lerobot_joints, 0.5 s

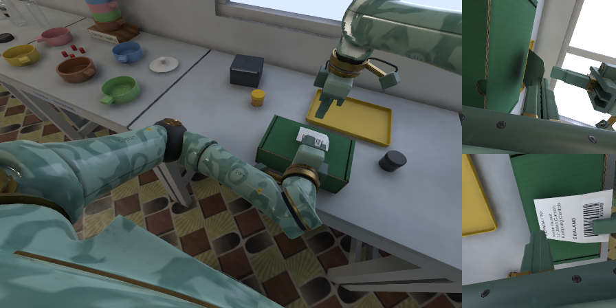R joints 110 0 -109 54 139 -96 -12, 596 -13 151, 0 1 -100, -100 -2 0, 0. L joints 64 11 -93 112 23 -131 46, 506 -9 130, 98 3 -22, 22 0 98, 0. Torso joints 275. Base. Camera 157 31 500, 52 25 -82, 44 -90 0
{"right_j1.pos": 109.8, "right_j2.pos": 0.5, "right_j3.pos": -109.4, "right_j4.pos": 54.2, "right_j5.pos": 138.7, "right_j6.pos": -95.9, "right_j7.pos": -11.8, "right_grip.pos": 0, "left_j1.pos": 64.3, "left_j2.pos": 10.8, "left_j3.pos": -93.0, "left_j4.pos": 112.5, "left_j5.pos": 23.0, "left_j6.pos": -130.5, "left_j7.pos": 45.6, "left_grip.pos": 0, "t1.pos": 275.5, "forward.pos": 0.0, "left.pos": 0.0, "turn_left.pos": 0.0}

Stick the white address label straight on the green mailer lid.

{"right_j1.pos": 108.5, "right_j2.pos": 0.9, "right_j3.pos": -109.7, "right_j4.pos": 55.1, "right_j5.pos": 137.0, "right_j6.pos": -94.2, "right_j7.pos": -11.7, "right_grip.pos": 0, "left_j1.pos": 63.8, "left_j2.pos": 11.0, "left_j3.pos": -95.0, "left_j4.pos": 111.0, "left_j5.pos": 20.9, "left_j6.pos": -128.6, "left_j7.pos": 46.4, "left_grip.pos": 2, "t1.pos": 275.5, "forward.pos": 0.0, "left.pos": 0.0, "turn_left.pos": 0.0}
